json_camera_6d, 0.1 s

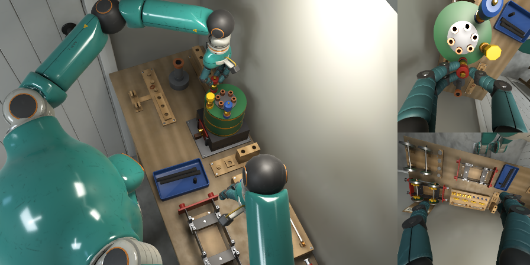R 107 185 898, -1 49 87, -61 -70 38, 126, tips 0 -75 146, 12 74 147, -12 74 147. L 48 -163 1263, -3 49 87, -77 54 -33, 15, tips 0 16 145, 12 -15 146, -12 -16 147. Base. Camera 1277, 2 -48 -87
{"right": {"position": [0.107, 0.185, 0.898], "rotation": [-0.796, 0.525, -0.302, -0.606, -0.699, 0.380], "gripper": 0.126, "thumb": [0.000, -0.075, 0.146], "index": [0.012, 0.074, 0.147], "middle": [-0.012, 0.074, 0.147]}, "left": {"position": [0.048, -0.163, 1.263], "rotation": [0.634, 0.686, -0.357, -0.773, 0.542, -0.330], "gripper": 0.015, "thumb": [0.000, 0.016, 0.145], "index": [0.012, -0.015, 0.146], "middle": [-0.012, -0.016, 0.147]}, "base": [0.000, 0.000, 0.000]}

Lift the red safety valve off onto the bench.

{"right": {"position": [0.107, 0.185, 0.898], "rotation": [-0.796, 0.526, -0.301, -0.606, -0.699, 0.380], "gripper": 0.126, "thumb": [0.000, -0.075, 0.146], "index": [0.012, 0.074, 0.147], "middle": [-0.012, 0.074, 0.147]}, "left": {"position": [0.048, -0.163, 1.263], "rotation": [0.812, 0.526, -0.253, -0.583, 0.704, -0.407], "gripper": 0.000, "thumb": [0.000, 0.001, 0.138], "index": [0.012, -0.002, 0.142], "middle": [-0.012, -0.002, 0.142]}, "base": [0.000, 0.000, 0.000]}
